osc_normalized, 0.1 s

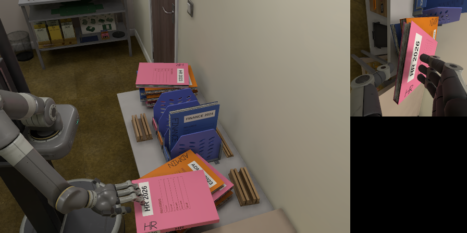R 445 -287 160, 74 29 -61, 57 21 79, 62, tips 0 -50 176, 30 36 178, 0 36 178, -30 36 178. Base. Camera 578 -915 1181, 3 74 -67, 100 -3 1

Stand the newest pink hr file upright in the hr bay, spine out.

[0.008, 0.000, -0.012, 0.000, -0.009, 0.007, 0.31, 0.000, -0.009, 0.000, 0.000, 0.000, 0.000, 0.000, 0.000, 0.000, 0.000, 0.000, 0.000, 0.000, 0.000, 0.000]
